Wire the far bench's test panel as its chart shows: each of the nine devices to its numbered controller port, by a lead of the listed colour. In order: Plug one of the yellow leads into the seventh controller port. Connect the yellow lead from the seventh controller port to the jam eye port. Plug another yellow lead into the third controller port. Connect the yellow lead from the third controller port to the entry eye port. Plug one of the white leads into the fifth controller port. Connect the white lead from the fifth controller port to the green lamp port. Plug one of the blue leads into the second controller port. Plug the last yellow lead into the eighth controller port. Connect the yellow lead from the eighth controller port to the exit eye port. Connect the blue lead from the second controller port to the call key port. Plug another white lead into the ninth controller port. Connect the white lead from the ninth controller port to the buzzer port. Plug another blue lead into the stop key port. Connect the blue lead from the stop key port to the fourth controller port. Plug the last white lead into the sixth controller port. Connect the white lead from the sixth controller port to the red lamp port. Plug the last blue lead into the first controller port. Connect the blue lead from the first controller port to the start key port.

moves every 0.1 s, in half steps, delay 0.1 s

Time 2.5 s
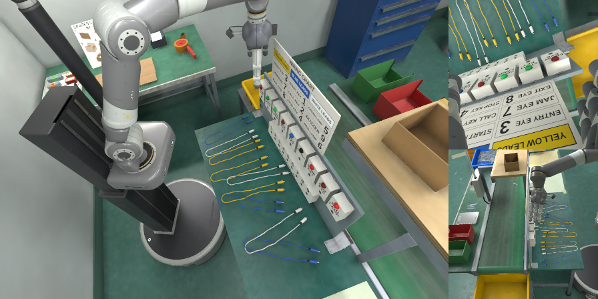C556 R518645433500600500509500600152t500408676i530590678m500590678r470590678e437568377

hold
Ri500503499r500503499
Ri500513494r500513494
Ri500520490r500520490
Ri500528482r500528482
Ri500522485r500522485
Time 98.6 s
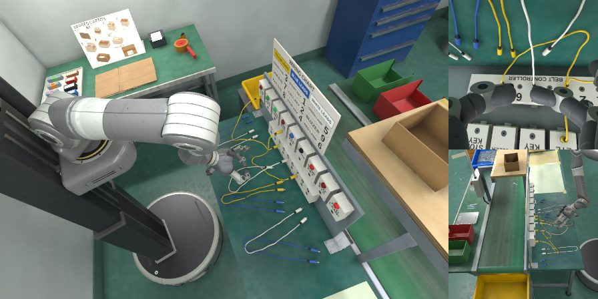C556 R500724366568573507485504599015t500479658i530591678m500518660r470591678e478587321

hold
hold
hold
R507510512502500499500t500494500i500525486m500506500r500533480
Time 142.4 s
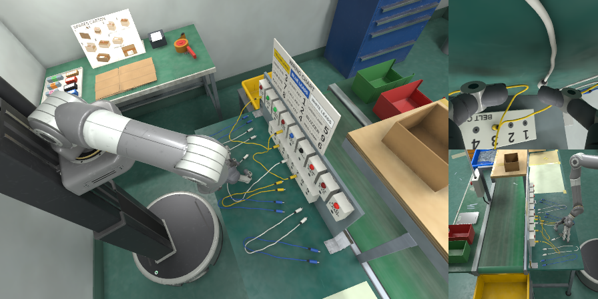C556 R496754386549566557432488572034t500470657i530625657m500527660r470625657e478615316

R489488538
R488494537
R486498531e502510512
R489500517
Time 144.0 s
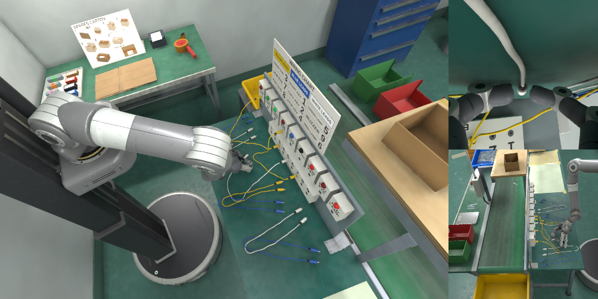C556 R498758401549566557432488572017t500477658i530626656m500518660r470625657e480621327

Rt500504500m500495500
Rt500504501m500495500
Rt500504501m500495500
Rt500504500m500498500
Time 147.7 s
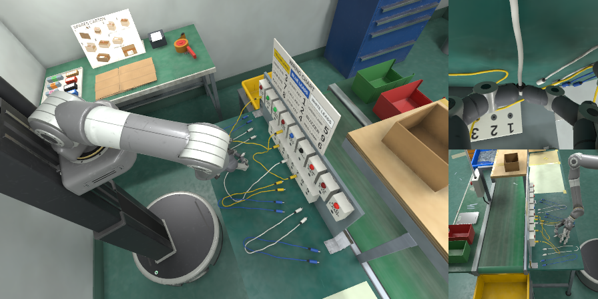C556 R494748397549566557432488572003t500483659i530595676m500509660r470595676e480612322

hold
hold
R502472506499510498500
R505442513497520499500
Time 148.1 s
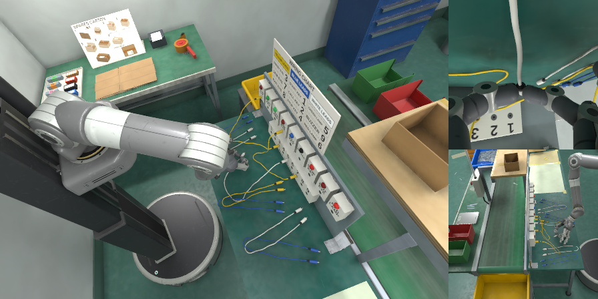C556 R494748397549566557432488572003t500482659i530595676m500509660r470595676e480612322

R510422520497526499500t500511493m500484491
R516412524497530497500t500513491m500482488e503448514
R528410528497530497500t500515490m500479486e502446516
R541412534497526497500t500516489m500477484e502438529
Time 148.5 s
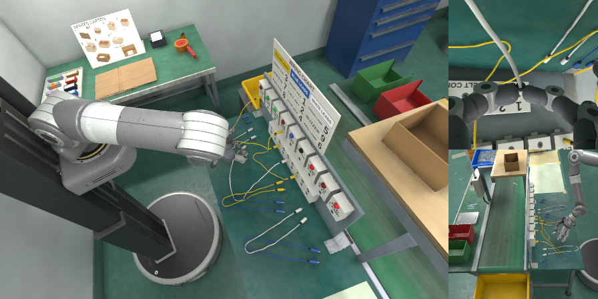C556 R496732401559567546446491584003t500482659i530594677m500509660r470595676e480602324

R553422540497520499500t500518487m500474482e501432536
R565432542499516498500t500519487m500473481e498438541
R572450537499510498500t500518488m500475483e497450537
R571468531t500514490i500497501m500480487r500497502e496462529
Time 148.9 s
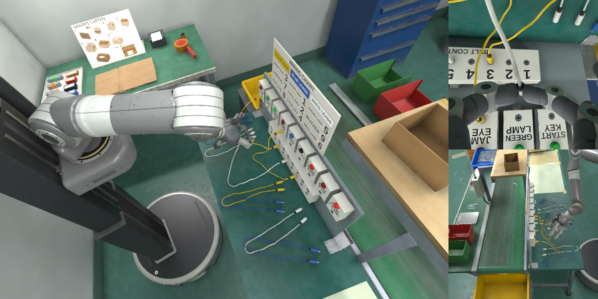C556 R508715409566566534460493591003t500482659i530594677m500509660r470595676e480588332

R558480523500502500500t500511492i500495502m500485491r500494502e497476520
R541486517i500497501r500497501e499486513
R522492509e499492509
Rt500510493i500501499m500487492r500502499
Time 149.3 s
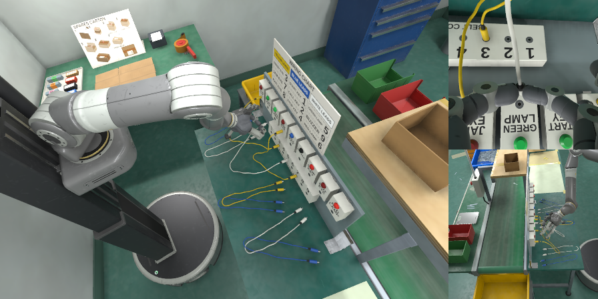C556 R520710414567567533462493592003t500482659i530591678m500509661r470590678e480582337

Ri500502499r500503499
Ri500503499
R502498499
R511488502498500505500
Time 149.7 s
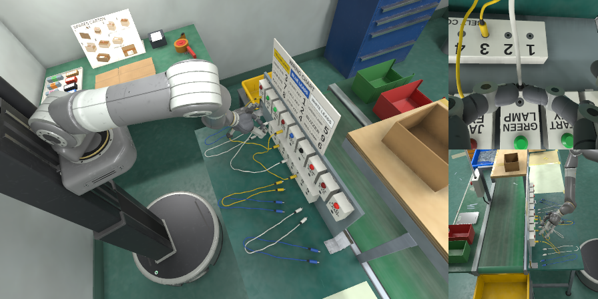C556 R522710414567567533462493592004t500482659i530592677m500509661r470593677e480581337

R524476506495500510500
R524480508t500511493m500486492r500501500
R520490507t500512491i500501500m500483489
R514496503t500510493i500499500m500487492
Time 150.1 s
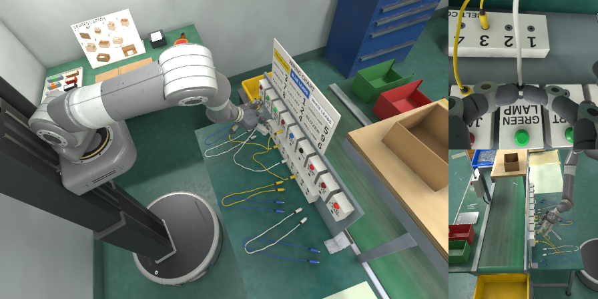C556 R526706415564570531462493592004t500482659i530594677m500510661r470594677e478575340

R511498502e501502497
R508500503i500499500
R508500503501502497500i500501500
R504502500505502485500
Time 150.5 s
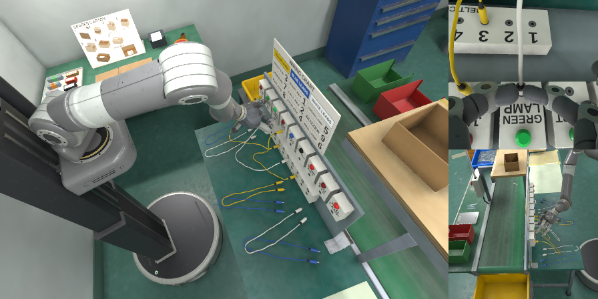C556 R528706416564570531463493592004t500483659i530593677m500510661r470594677e478575341

R503502501511502472500m500485491
R500502500513504467500t500512492m500482489e516586462
R501500502514506465500t500514491m500479487
R501500502514506463500t500515489m500477484
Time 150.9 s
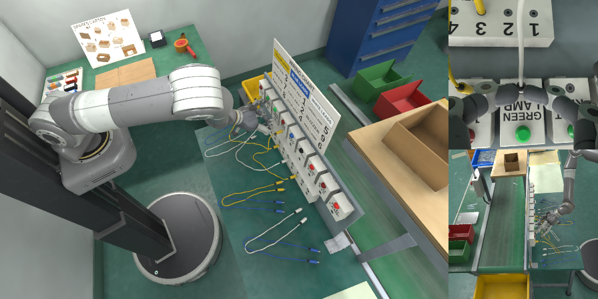C556 R528706416575557534463493593004t500483658i530594677m500510661r470594677e481586336

R501502504514504463500t500517488m500474482
R501504504514504463500t500519487m500472480e499606481
R503502503513504465500t500518487
R507500502507504478500
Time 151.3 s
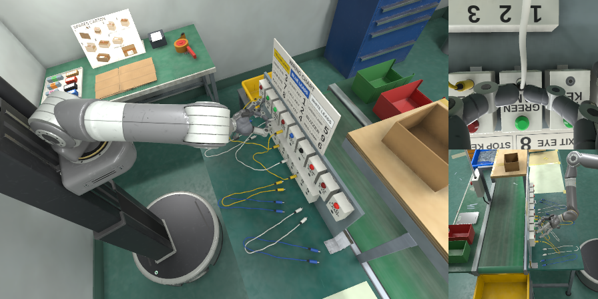C556 R528706417588531535465493593004t500483658i530594677m500510661r470594677e482608332

R510498505
R515498505501500497500
R519498506
R522498507
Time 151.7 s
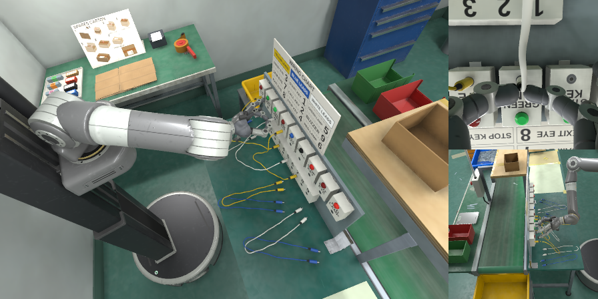C556 R529706417591522535466493594004t500483658i530594677m500511661r470594677e481615331

R524498506
R517498504
hold
R510500503
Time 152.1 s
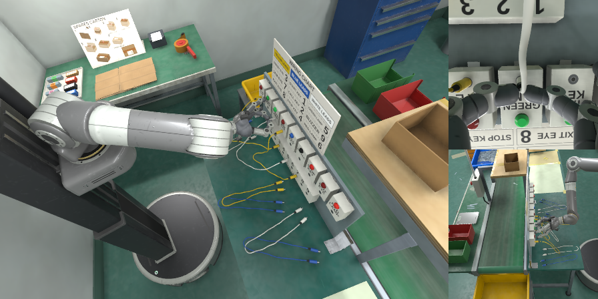C556 R530706418591522535466493594004t500483658i530594677m500511661r470594677e481615332

R504500500
R500500500
R499500498
R499500498
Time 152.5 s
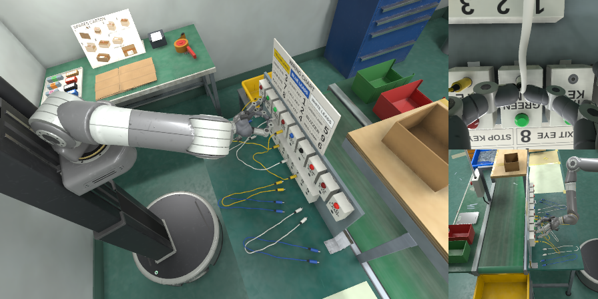C556 R530706418591522535466493594004t500483658i530594677m500510661r470594677e481615332

Rt500515490i500499500m500476483r500499500
Rt500513492i500498500m500479487r500498500
Rt500510494i500497501m500485491r500497501
Rt500508495i500499500m500488493r500499500
R502500499t500503499i500501500m500496498r500501500
R504500500t500499500m500501500
Rt500498500m500502500
R500498500499500503500t500496500m500504500
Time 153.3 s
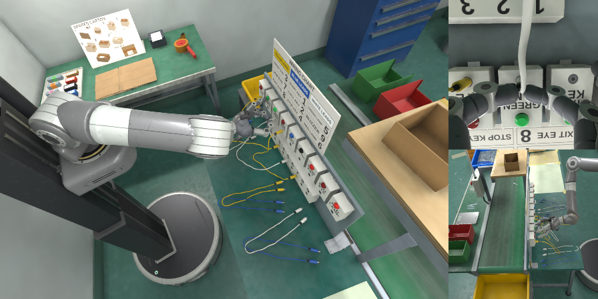C556 R530706418591522535466493594005t500483658i530593677m500511662r470593677e481615332

R492494497495500515500t500495500m500505500
R483490494489500528500t500497500i500515492m500508500r500515492
R471486492487498535500t500499500i500520489m500505499r500517491e500406500
R459486488489500534500t500501500i500521487r500517491e496410495
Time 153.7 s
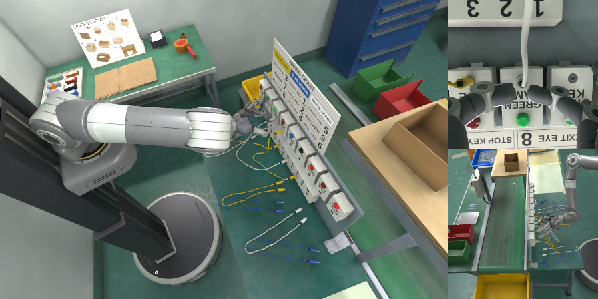C556 R528705417588533534467494594014t500478658i530595676m500516661r470595676e482606332

R450488480492500524500i500516489m500500499r500516489e493440488
R442492477497500514500i500513490r500515489e493470477
R428494467501500513500e491486471
R418496458502500512500i500506496r500507494e490490463
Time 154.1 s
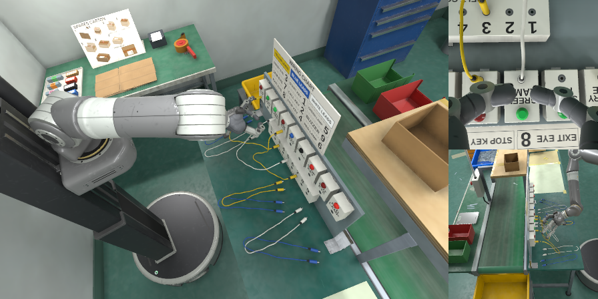C556 R517703413580550532467493594016t500479658i530619662m500518660r470618663e481593329

R424502441e489500449
R440508426503500501500i500501499e483518438
R471518413504500494500r500503497
R500528404506502487500i500501499
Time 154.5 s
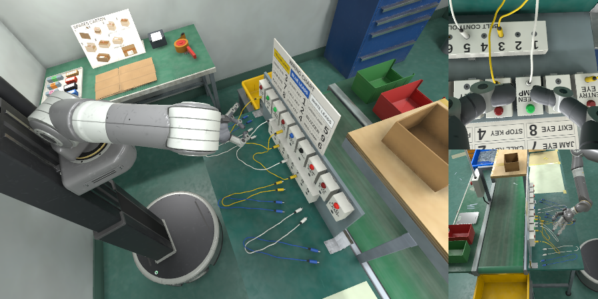C556 R501703400577554533468489594016t500479658i530624658m500518660r470621660e478593318

R517534404506502483500i500504497
R526536405507500480500e474542437
R528536404507500480500i500502498
R527534402505500479500r500504496
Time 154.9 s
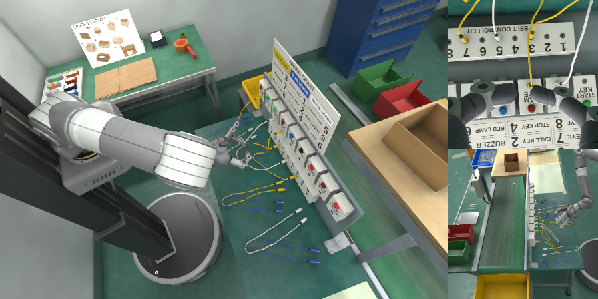C556 R504710379583543535467488594016t500479658i530624657m500518660r470622660e473600304

R528534406505500479500
R534536410506502481500
R548542424506502483500
R562546444505500485500r500505496
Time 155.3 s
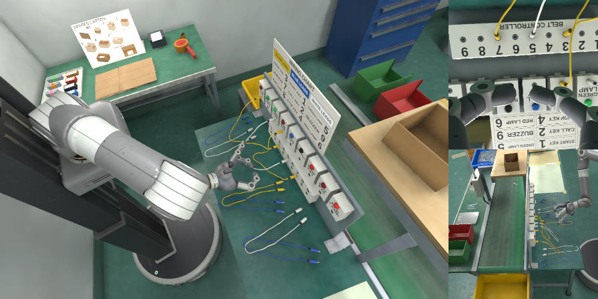C556 R511717358589528536466489593016t500479658i530625657m500518660r470622660e467609293

R578548479
R585546511500502496500r500503497
R585542526
R575536529e518530542
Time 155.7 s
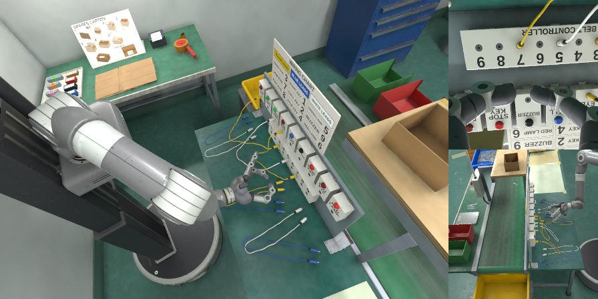C556 R527727352591519537464489593016t500479658i530625657m500518660r470625656e468620296

R559528525e513522534
R541520519
R521510511
hold
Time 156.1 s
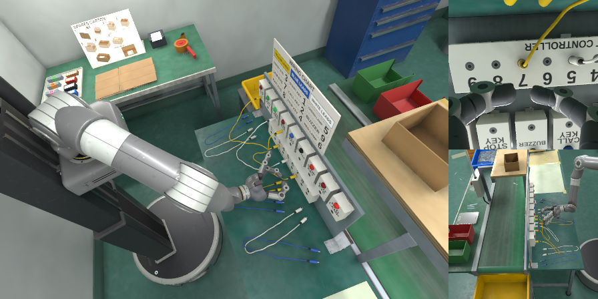C556 R541734357591519537465489593016t500479658i530625657m500518660r470625656e470626304

hold
R500500500
R503502501
R512514508
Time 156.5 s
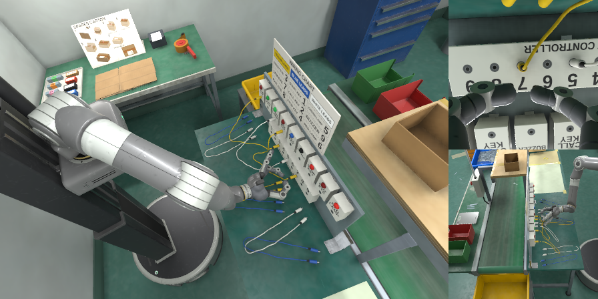C556 R541734358591520536465490593016t500479658i530625657m500518660r470625656e471626305

R523526515
R523526515
R516518509
R510510503
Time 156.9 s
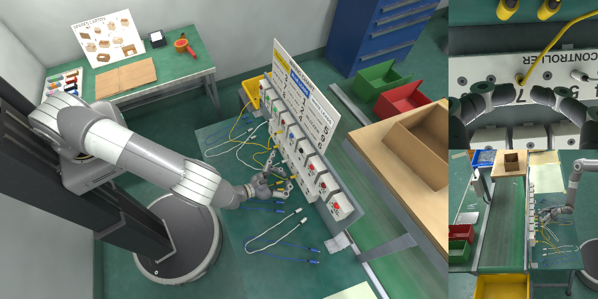C556 R545739360591520536465490593016t500479658i530625657m500518660r470625656e471631309

R505504502
hold
hold
hold
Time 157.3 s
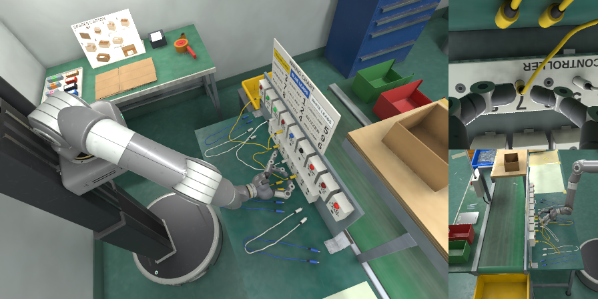C556 R547740361591520536465490593016t500479658i530625657m500518660r470625656e472632310

Rt500505500m500495500
hold
Rt500505500m500495500
Rt500504500m500495500
Rt500499500m500495500
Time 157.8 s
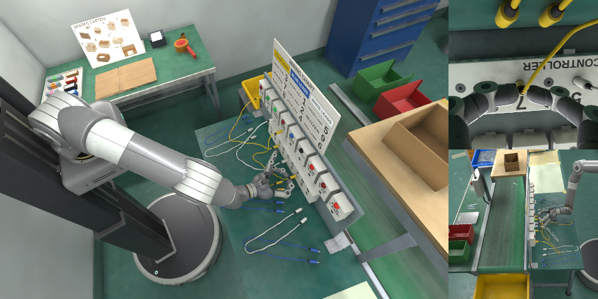C556 R547740361591520536465490593007t500483658i530625657m500514660r470625656e472632310

Rt500498499m500495500
Rt500504497i500499501m500494497r500499501
Rt500512493i500494505m500485490r500493506
Rt500518490i500493506m500478484
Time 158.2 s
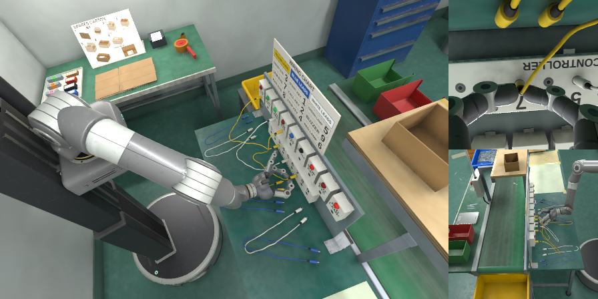C556 R547740361591520536465490593004t500482658i530625657m500509660r470625656e472632310

Rt500515492i500493506m500480486r500493506
Rt500515491i500492506m500479485r500492506
Rt500516491i500492506m500477485r500492506
R503500503i500492506m500477484r500492506
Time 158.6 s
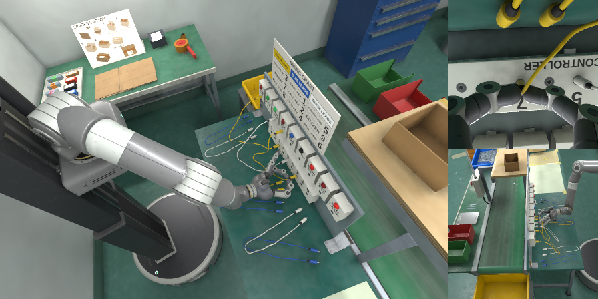C556 R547740360591520536465490593001t500485658i530617663m500509660r470617663e472632310

R506498504t500517490i500492505m500476483r500492505
R510498505i500492505m500475482r500492505
R515498505
R517498506t500518489i500494504m500474481r500493504
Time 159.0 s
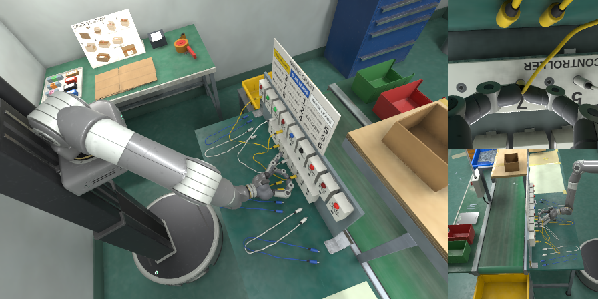C556 R547740360591520536466489593001t500486658i530607670m500510660r470607670e472632310

R520496507
R522496509i500495502m500473480r500495503
R527496509t500518489i500498501r500496502
R529496508
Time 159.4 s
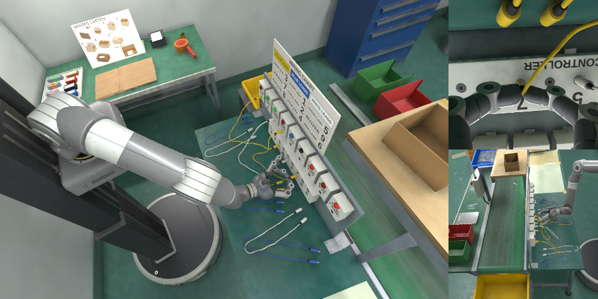C556 R547740360591520536465489593001t500486657i530602674m500510660r470601674e472632310

Ri500496502m500472481
R522496509i500497501r500498501
R517496506
R510498505i500497501r500498501
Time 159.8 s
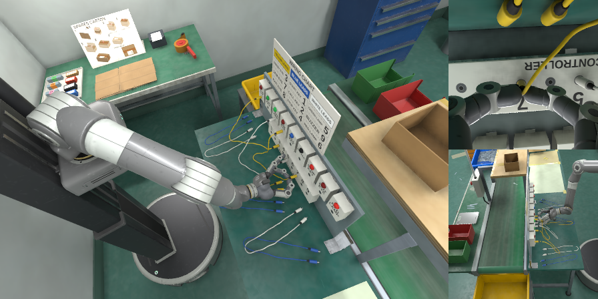C556 R548740360591520536465489593001t500486657i530600674m500510659r470598675e472631311

R508498503i500496502
R506498504
hold
hold
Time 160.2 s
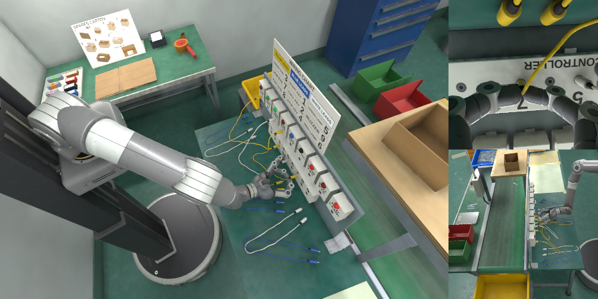C556 R547740360591520536465489593001t500486658i530596676m500510660r470596676e472631310

R510498505t500516490i500502499m500475483r500502499
Rt500508495i500513493m500488491r500513492
R510496505t500498499i500521487m500502498r500518489
R508494503499500503500t500494501i500522486m500508501r500524484
R501488502493498515500t500493501i500519486m500509501r500519487
R493486498488498526500t500493502i500512490m500508502
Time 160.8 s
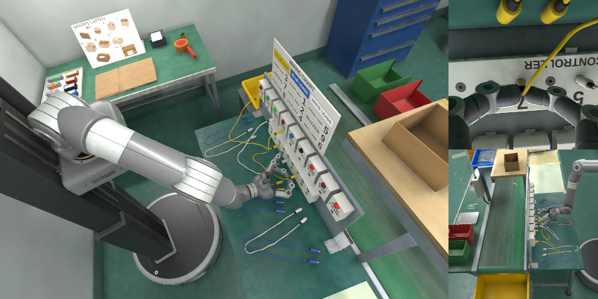C556 R548739360591521536465489593004t500485656i530614666m500512659r470613666e472630310

R492490497490500519500t500496501i500506495m500503501r500505496
Rt500499500i500502498
Rm500499500
Rt500501500
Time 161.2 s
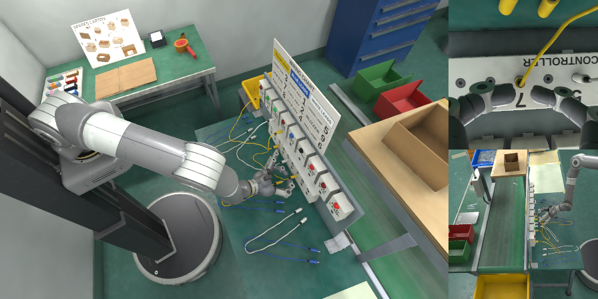C556 R546738360587534535466491594017t500479658i530625656m500519661r470624658e476619313

Ri500494505r500496504
Ri500485512r500487511
Ri500485512r500485512
Ri500484511r500485511
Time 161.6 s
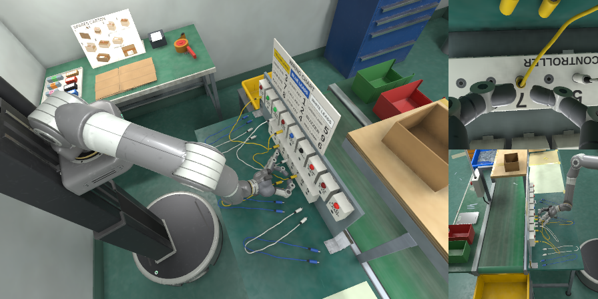C556 R547738360587534535466491594015t500479658i530620661m500518660r470620661e476619313

Ri500484510
Ri500487508
Ri500488506r500501499
Ri500493503
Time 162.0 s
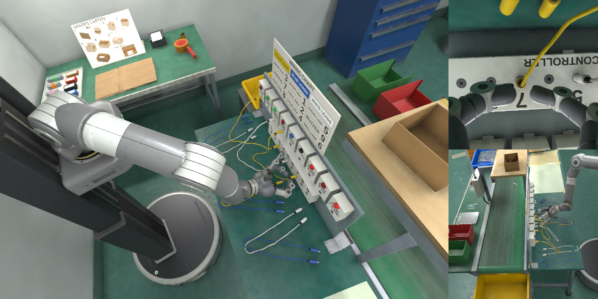C556 R547738360587534535466491594015t500480658i530603673m500518660r470604673e476619313

hold
Ri500495502r500505497
hold
Rr500505497
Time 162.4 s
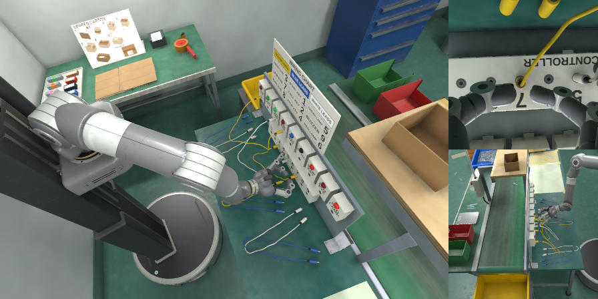C556 R547738360587534535466491594015t500480658i530595677m500518660r470602674e476619313

Ri500497501r500501499
hold
R497500499r500498501
R485496495497502508500r500494503
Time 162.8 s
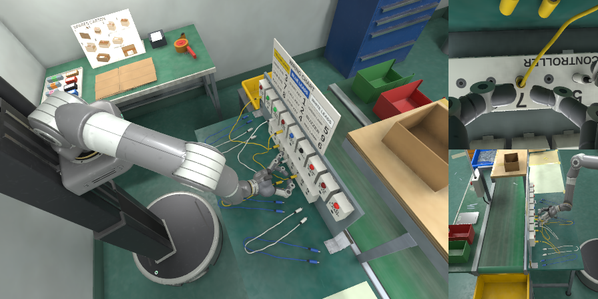C556 R547738360587534535466491594015t500480658i530592678m500518660r470605672e476619313

R468494489492506514500r500493504
R451488484488510519500r500493503
R439486480486510525500r500494502
R431480477485510527500e504424509
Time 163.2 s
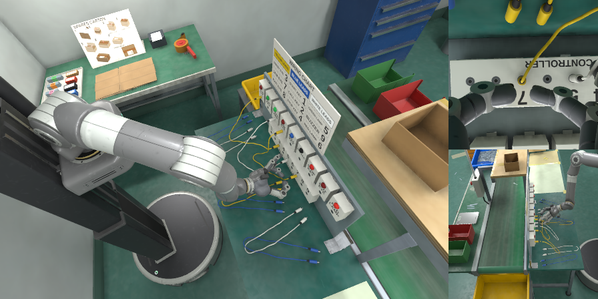C556 R540737358585544529471493595015t500480658i530591678m500518660r470599675e477611313

R426478474486510525500r500494502e500424504
R426474474487508522500e497434510
R428474474488508519500e496438512
R431474475490508519500e494442513
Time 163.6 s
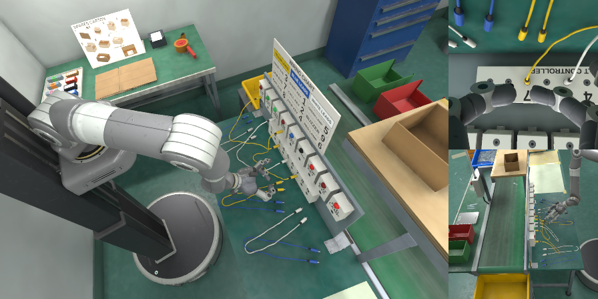C556 R524732352577561518479499598015t500480658i530591678m500518660r470592677e477594315

R433472474489508517500e493444509
R440476476490508514500
R451482482492506514500
R473490491
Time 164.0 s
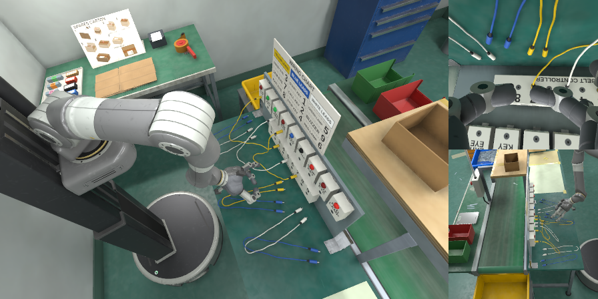C556 R509726346569572508484504599015t500480658i530591678m500518660r470591678e475582316

hold
R500500500
hold
R502500499t500496500i500526485m500504500r500526485
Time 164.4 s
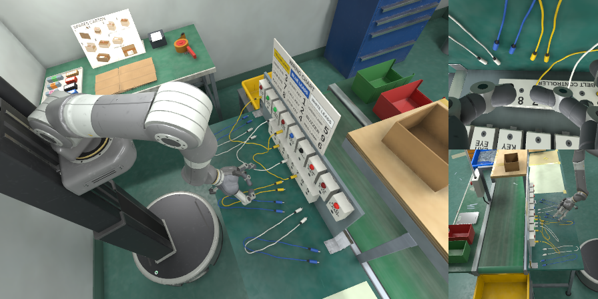C556 R505725344567574506485505599015t500480658i530591678m500518660r470591678e475579318

R508506488504504499500t500491500i500523488m500510500r500533480
R520512473509510495500i500522487
R532518460514514492500i500515488r500514489e488530447
R540524453518516491500i500511491r500505496e483540438
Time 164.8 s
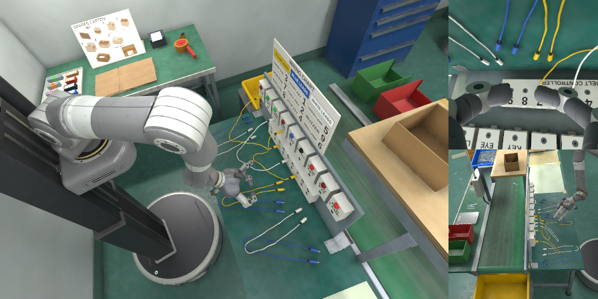C556 R507727342568573506489502599028t500474658i530614666m500525660r470620661e474581314

R544540453515516490500e486558446
R546554459514514491500r500504496
R539562474509510495500
R526564490504504499500r500503497
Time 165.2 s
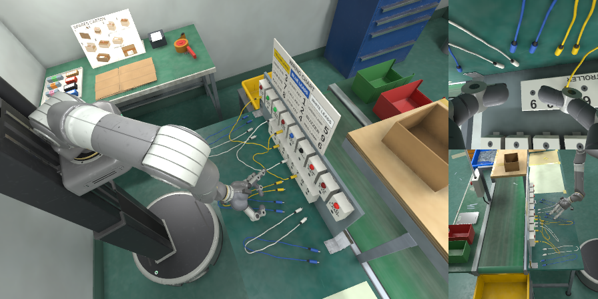C556 R516734333573568506500492600034t500471658i530625657m500528660r470622659e472593303

R517554500r500504496
R513538501r500503497
R507518502
R501506502
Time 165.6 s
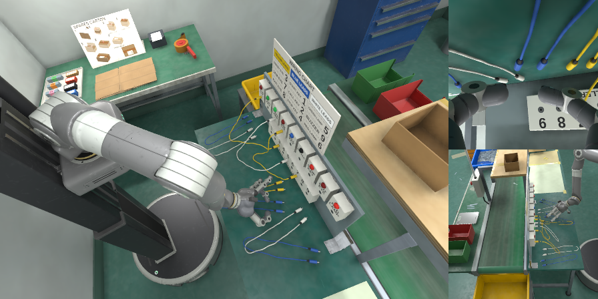C556 R522747331575566506502489599034t500470658i530625657m500528660r470622660e473605304

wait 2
Rr500503497
hold
R504502500t500504500m500495499
R521522499t500505500r500504496
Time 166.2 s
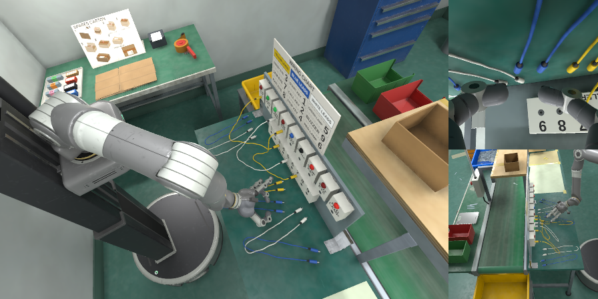C556 R522748331574566506502489599034t500470658i530625657m500528660r470620661e473606304

R536544499500502500500m500495500e504540509
R536546499t500503500m500495500
R525538499500502500500t500503500m500495500
R513524499m500495500
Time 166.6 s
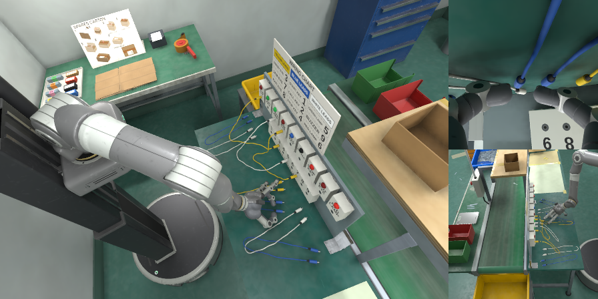C556 R530756330575566505503489599023t500475658i530625657m500522660r470620661e474613306

R504514500t500503500m500495500
Rt500504500m500495500
Rm500495500
Rt500503500m500495500
